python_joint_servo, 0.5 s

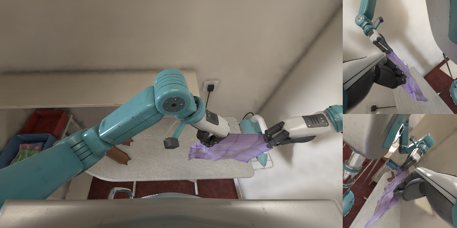R joints 33 94 -57 121 138 -49 -87, 272 -290 1289, 2 25 -97, 10 96 25, 0, tips 15 41 125, 22 49 125, 4 48 126. L joints 41 2 -57 113 50 -90 -8, 275 -106 1290, 1 0 -100, 1 100 0, 0, tips 15 -41 124, 21 -49 125, 6 -48 126. Torso joints 652. Base. Head 0 54. Camera 84 0 1699, 58 0 -81, 0 -100 0
right.servo_j([0.584, 1.642, -0.991, 2.108, 2.404, -0.863, -1.510])
right.gripper.move(0.000)
right.move_thumb(0.015, 0.041, 0.125)
right.move_index(0.022, 0.049, 0.125)
right.move_middle(0.004, 0.048, 0.126)
left.servo_j([0.710, 0.035, -1.003, 1.978, 0.880, -1.574, -0.145])
left.gripper.move(0.000)
left.move_thumb(0.015, -0.041, 0.124)
left.move_index(0.021, -0.049, 0.125)
left.move_middle(0.006, -0.048, 0.126)
torso.move(0.652)
base.move(0.000, 0.000, 0.000)
head.move(-0.001, 0.950)

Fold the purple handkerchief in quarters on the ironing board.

right.servo_j([0.567, 1.775, -1.070, 2.219, 2.496, -0.790, -1.637])
right.move_thumb(0.019, 0.075, 0.108)
right.move_index(0.018, 0.027, 0.114)
right.move_middle(0.005, 0.036, 0.119)
left.servo_j([0.747, 0.050, -1.065, 2.009, 1.024, -1.562, -0.245])
left.move_thumb(0.019, -0.071, 0.109)
left.move_index(0.018, -0.027, 0.113)
left.move_middle(0.006, -0.036, 0.119)
